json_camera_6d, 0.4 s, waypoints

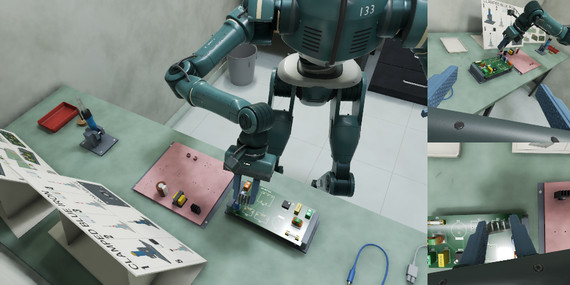R 76 131 766, -7 88 48, -93 -23 29, 31. L 498 -22 671, -93 34 12, -21 -78 59, 110. Base. Camera 1562, -8 -67 -74
{"right": {"position": [0.076, 0.131, 0.766], "rotation": [-0.366, 0.420, -0.831, -0.928, -0.233, 0.290], "gripper": 0.031}, "left": {"position": [0.498, -0.022, 0.671], "rotation": [-0.293, -0.527, -0.798, -0.212, -0.778, 0.591], "gripper": 0.110}, "base": [0.000, 0.000, 0.000]}

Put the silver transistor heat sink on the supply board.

{"right": {"position": [0.118, 0.157, 0.768], "rotation": [-0.507, 0.372, -0.778, -0.852, -0.351, 0.387], "gripper": 0.000}, "left": {"position": [0.498, -0.022, 0.671], "rotation": [-0.292, -0.527, -0.798, -0.212, -0.778, 0.591], "gripper": 0.110}, "base": [0.000, 0.000, 0.000]}
